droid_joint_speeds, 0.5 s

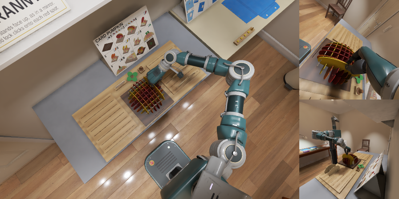R joints 89 61 -106 87 133 -58 -78, 522 -226 175, 0 7 -100, 8 99 7, 0, tips 15 42 124, 17 54 125, 6 44 67, -10 42 59, -21 41 53. Torso joints 762. Base. Camera 274 37 1082, 20 -19 -96, -65 -76 1

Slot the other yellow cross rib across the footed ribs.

[-0.09, -0.02, -0.04, -0.08, 0.13, 0.06, -0.19, 1.00, 0.000, 0.000, 0.000, 0.000, 0.000, 0.000, 0.000, 0.000, 0.000, 0.000, 0.000, 0.000, 0.000, 0.000, 0.000, -0.003, 0.000, 0.000, 0.000]
